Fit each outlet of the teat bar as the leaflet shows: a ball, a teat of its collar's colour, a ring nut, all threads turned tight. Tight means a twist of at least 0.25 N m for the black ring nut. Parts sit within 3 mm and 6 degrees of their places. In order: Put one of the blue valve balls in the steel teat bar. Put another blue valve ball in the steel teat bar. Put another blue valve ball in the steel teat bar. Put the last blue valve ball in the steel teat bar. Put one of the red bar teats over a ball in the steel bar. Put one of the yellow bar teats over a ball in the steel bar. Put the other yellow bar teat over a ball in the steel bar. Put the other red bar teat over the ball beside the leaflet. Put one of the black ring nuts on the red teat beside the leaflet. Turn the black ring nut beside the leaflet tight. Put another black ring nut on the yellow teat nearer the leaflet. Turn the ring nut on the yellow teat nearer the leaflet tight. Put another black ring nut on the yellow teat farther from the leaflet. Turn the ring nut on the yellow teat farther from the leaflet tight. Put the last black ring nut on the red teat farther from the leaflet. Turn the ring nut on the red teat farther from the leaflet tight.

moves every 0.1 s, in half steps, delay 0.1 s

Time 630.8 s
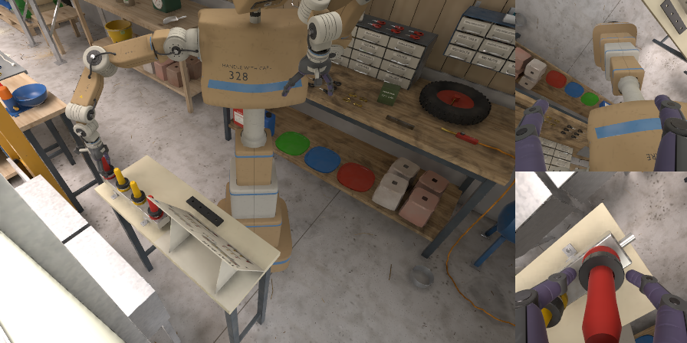C548 R337751473500600500481500598060t500461645i500538647e358642506 L541637454499596527400500495126t500575646i500426647e575566485

R504496502
hold
Rt500505501i500495500
hold
Rt500505500i500495500
Rt500501500i500499500
R504496504500504500500t500508498i500487497
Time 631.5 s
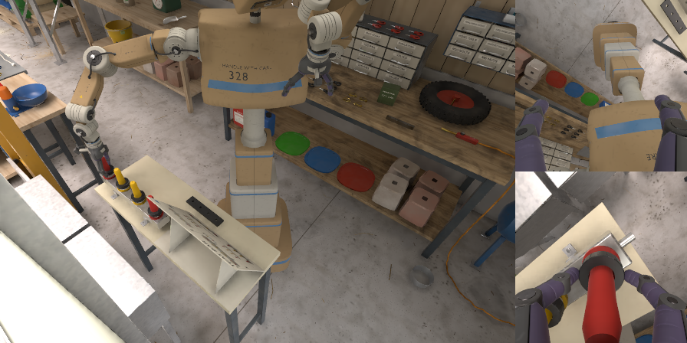C548 R337751472500600500481500598052t500466646i500535647e358642506 L541637454499596527400500495126t500575646i500426647e575566485

R504496504500510500500t500516496i500476494
R504496502500534500500t500520494i500471491
R504496502500574500500t500518495i500474493
R504496502500600500500t500518496i500475493
R504496504500610502500t500516496i500476494
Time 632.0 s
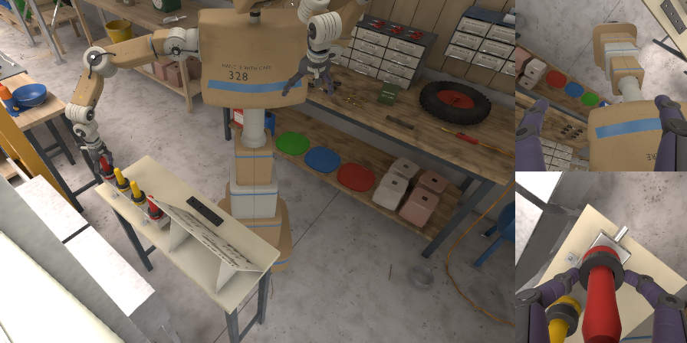C548 R337751472501600500529499596049t500467645i500533646e358642506 L541637454499596527400500495126t500575646i500426647e575566485

R504496504500612502500t500515497i500478495
R504496504500610500500i500479495
R504496504500614500500t500514497i500480495
R504496502500610500500
R504496502500612500500t500514497i500481496
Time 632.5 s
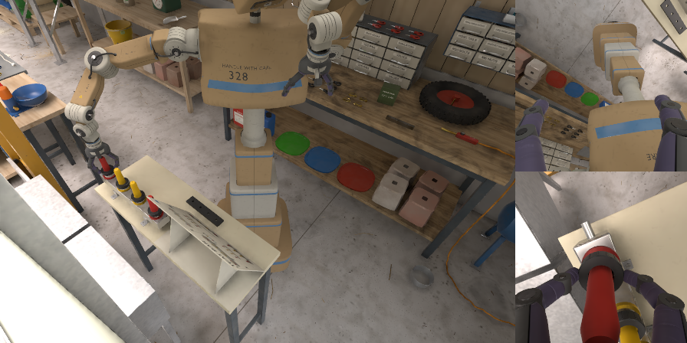C548 R337751473500600500594500534049t500467646i500533646e358643507 L541637454499596527400500495126t500575646i500426647e575566485

R504496504500612500500
R504496504500610500500i500482496
R504496502500612500500t500513497
R504496502500610502500
R504496502500610502500e505522509
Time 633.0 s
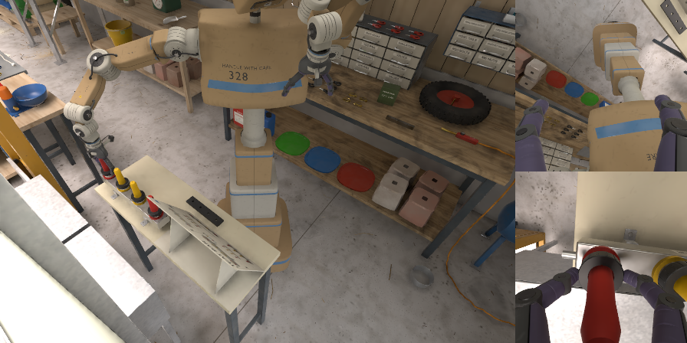C548 R337751473500600500577500437049t500467646i500533646e359646509 L541637454499596527400500495126t500575646i500426647e575566485

R504496502498612500500
R504496502498610500500
R504496502500610500500
R504496502500612500500
R504496502500614500500
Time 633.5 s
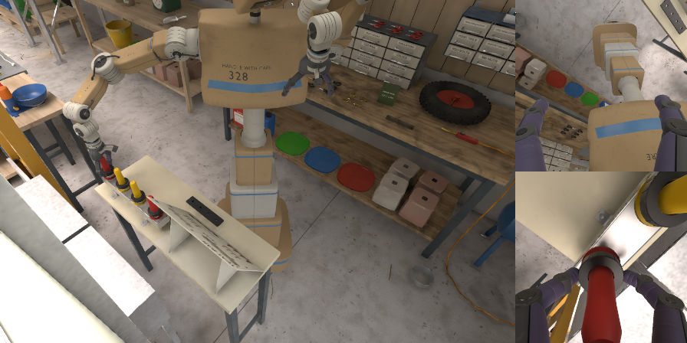C548 R337751473500600500486500401049t500467646i500533646e360651511 L541637454499596527400500495126t500575646i500426647e575566485

R504496502500612500500
R504496502500612500500
R504496502500612500500
R504496502500610500500
R504496502500612502500
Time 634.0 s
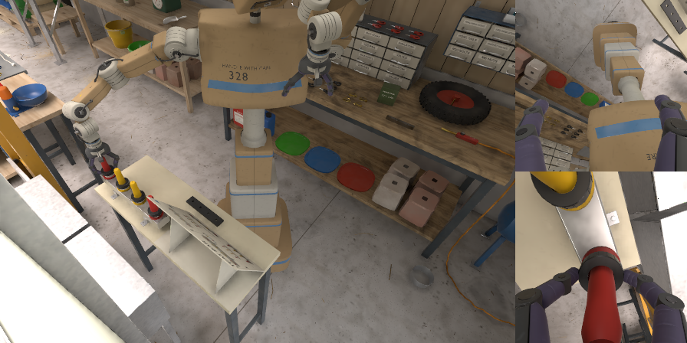C548 R337751473500600500408500461049t500467646i500533646e362658513 L541637454499596527400500495126t500575646i500426647e575566485

R504496502500588502500
R504496502500542500500
hold
hold
Rt500510498i500486497
R504496502500498500500t500503499i500495499
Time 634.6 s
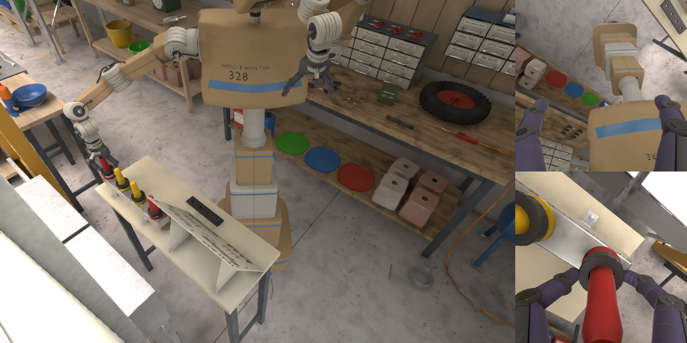C548 R337751473500600500400500510049t500467646i500533646e364661513 L541637454499596527400500495126t500575646i500426647e575566485

R504496502500494500500t500499500i500501500
R502496502500482500500t500497500i500503500
R502496502500446500500t500495500i500504500
R502496502500410500500
R504496504500394500500
